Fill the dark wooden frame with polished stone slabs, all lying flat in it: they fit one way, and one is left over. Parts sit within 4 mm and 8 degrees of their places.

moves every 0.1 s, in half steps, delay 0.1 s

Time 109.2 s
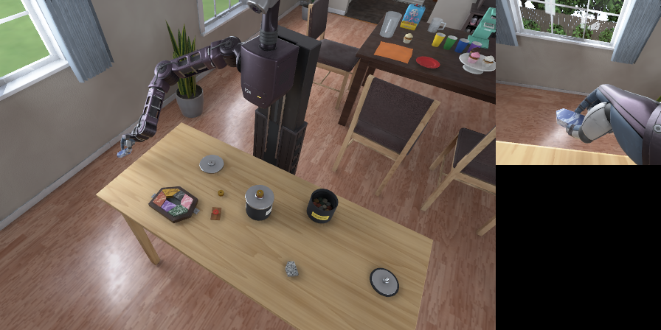C549 R358740478462585464432500573011t513524604i513557605m505538553r491536547l482535543e412669531

R520498484500490500500t502517495i503481494
R537498469500480500500
R550498457500470500500
R562498446500456500500
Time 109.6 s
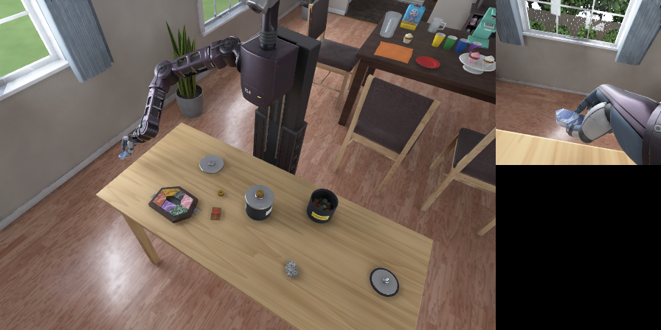C549 R362740475464585462427500568011t513523604i514556605m505538553r491536547l482535543e412670531

R568498440500448500500e498494507
R570498439500442500500e498492507
R568496438498440501500e497492505
R567498440498438501500e498492507
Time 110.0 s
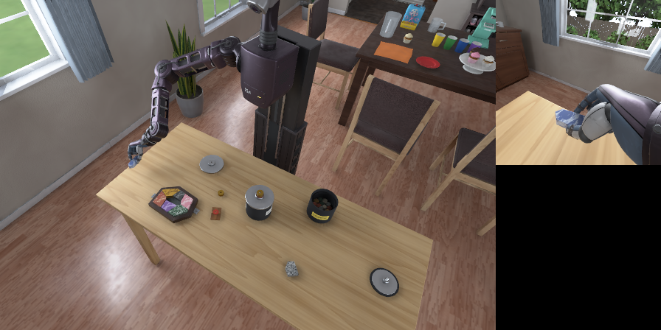C549 R375740463479585452408500540012t513523604i514556605m505538553r491536547l482535543e412669532

R565498441500438500500
R561498444500438500500
R559498444500438500500
R559498444500440500500t503519494i501483494
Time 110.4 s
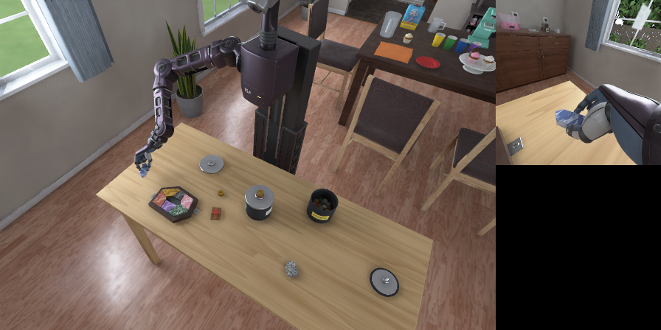C549 R390740450504585448400500492012t513523604i514556605m505538553r491536547l482535543e411668531

R561498442500440500500e496488472
R562498439500438500500e495484460
R566496436500438500500e497482451
R567498436499440498500e500482438
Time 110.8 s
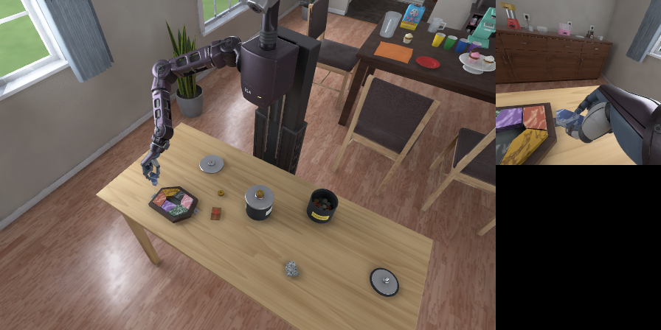C549 R401740439523585453410500456012t514523604i513556605m505538553r491536547l482535543e411666526

R571498433499442498500e505480426
R567504436500448500500e511484418
R563508441498456501500
R550516455500468500500
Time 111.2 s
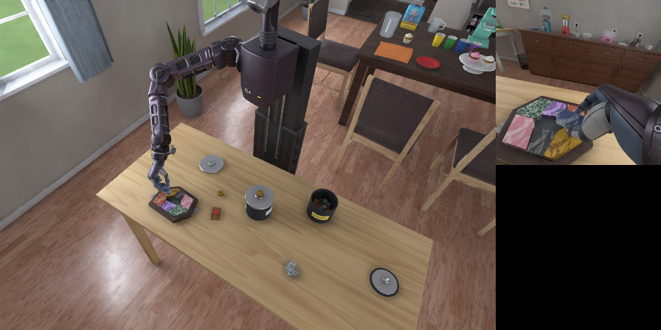C549 R415740427540585466435500424012t514523604i513556605m505538553r491536547l482535543e412663512

R535520470500478500500
R519520485
R507516496500496500500
R502508499
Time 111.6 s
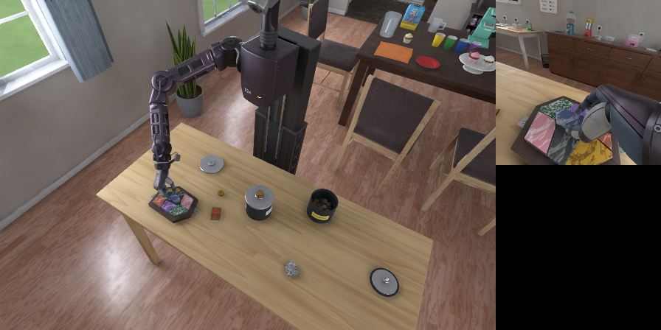C549 R423745420545585473449500414012t514523604i513556605m505538553r491536547l482535543e416665502

hold
hold
Rt501519494
hold
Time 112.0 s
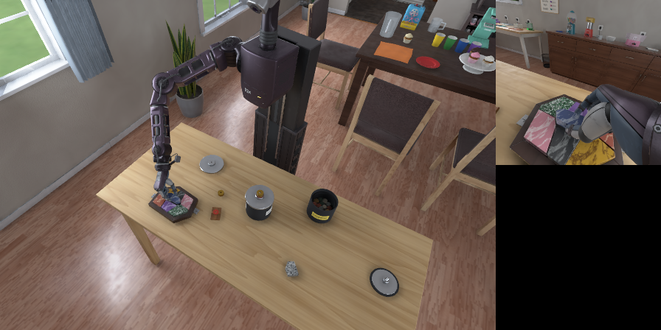C549 R423746420546585474450500414012t514523604i513556605m505538553r491536547l482535543e416665502

hold
R502500499501496502500
R502502499501490502500
R502504499501490502500
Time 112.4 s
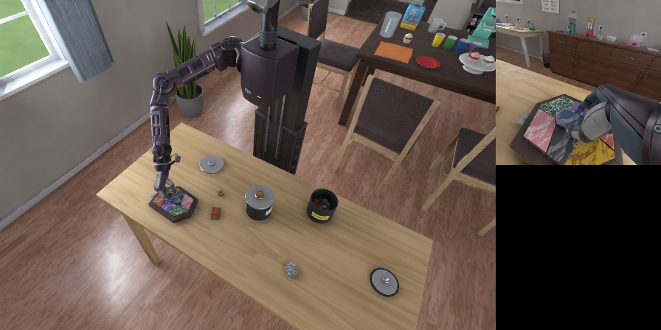C549 R423746420546585475452500412012t513523604i513556605m505538553r491536547l482535543e416665501

R502506499
R502508499500498500500
R502510499
R502508499
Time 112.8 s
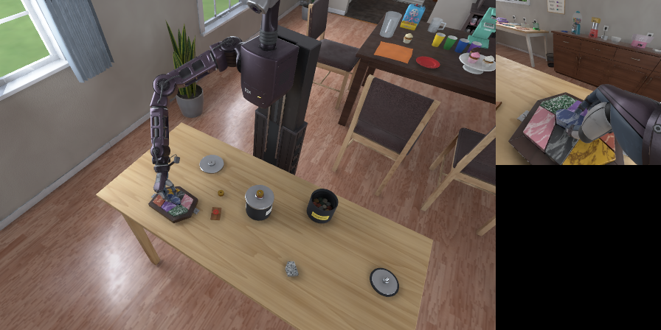C549 R423748420546585476455500411012t513523604i513556605m505538553r491536547l482535543e417666500

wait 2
R502498501
hold
Rt500519494
hold
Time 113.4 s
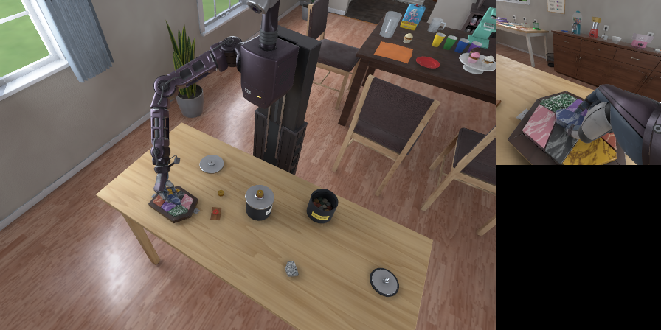C549 R423749420546585476455500411012t513523604i513556605m505538553r491536547l482535543e418667500

Rt500514496i502487496
Rt501505499i501495499
Rt501499500i500501500
Rt501497500i500503500
Rt501495500i500505500
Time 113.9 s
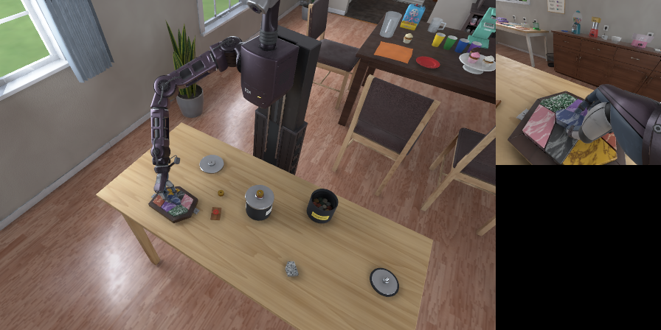C549 R423749420546585476455500411014t513521604i513558605m505538553r491536547l482535543e418667500

Rt500494500i500506500m500499504r500498502l500500501
Ri500503500m500500505r500497503l500498504
Rt499498500i500501500m500500506r500499505l500499503
Rm500500505r500500504
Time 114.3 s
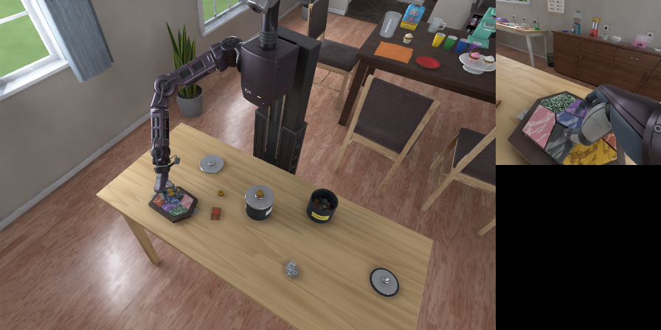C549 R423748420546585476455500411022t513516604i513563605m505537556r491534549l482534545e418667500

R502492499m500499504r500500503l501500501
R502482501t500494500i500506500r500499502l501500501
R502468501m500500502r500500502l500500501
R504456501r500500502l500500501
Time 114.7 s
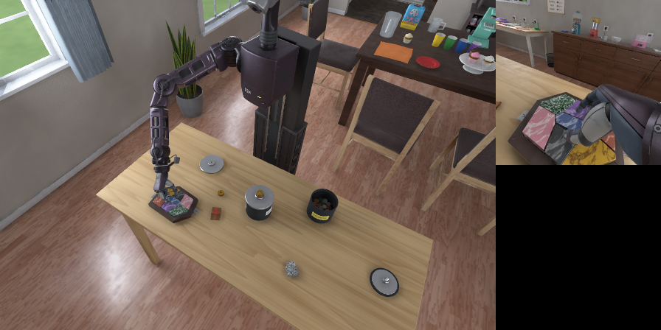C549 R423746420546585476455500411026t513513605i513566605m505536561r491533553l482533547e416664500

R504450501l500500501
R505450503l500500501
R508452506l500500501
R513454509
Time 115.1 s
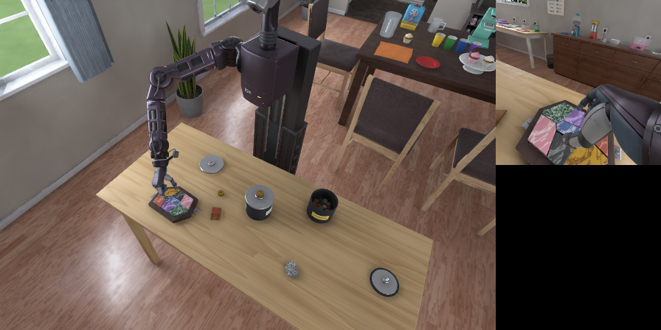C549 R423737420546585476454500411031t513510604i513568605m505537562r491533555l482533548e413655502

R518458514l501500501
R521462517
R526468520
R529472523
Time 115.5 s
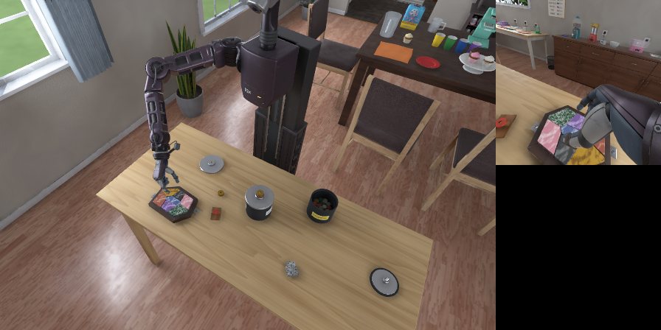C549 R426729423546586476454500411031t513509604i513568605m505537562r491533555l482533549e411649506

R533476528l500499501
R535478530
R530486525
R519492516
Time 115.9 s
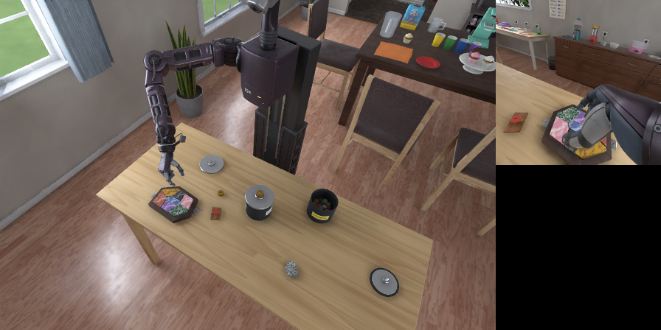C549 R432725428546585476454500411031t513509604i513568605m505537562r492533555l482533550e410647511

hold
R504498501
hold
hold
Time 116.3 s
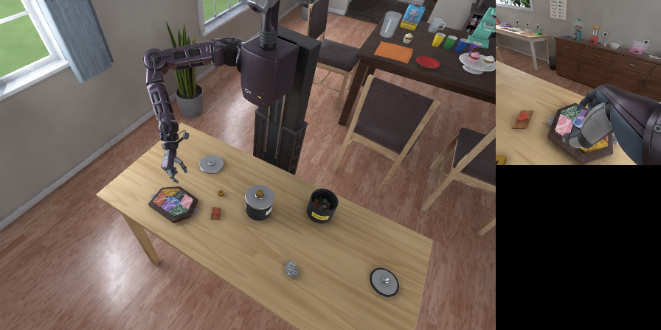C549 R434724430546585476454500411031t513509604i513568605m505537562r492533555l482532550e409647513

hold
hold
hold
hold
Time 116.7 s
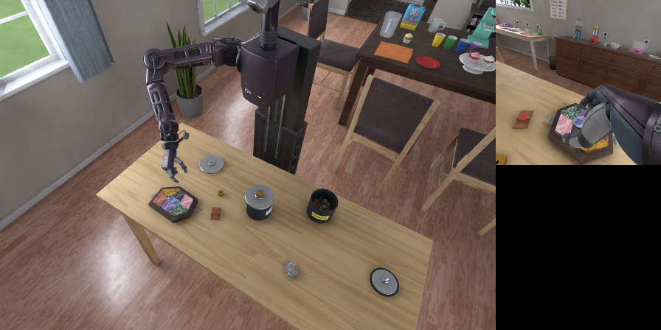C549 R434724430546585476455500411031t513509604i513568605m505537562r492533555l482532550e409647513

hold
hold
hold
hold
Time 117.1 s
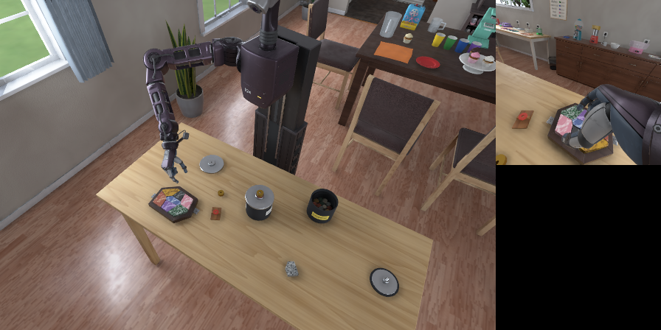C549 R434724430546585476455500411031t513509604i513568605m505537562r492533555l482532550e409647513

done
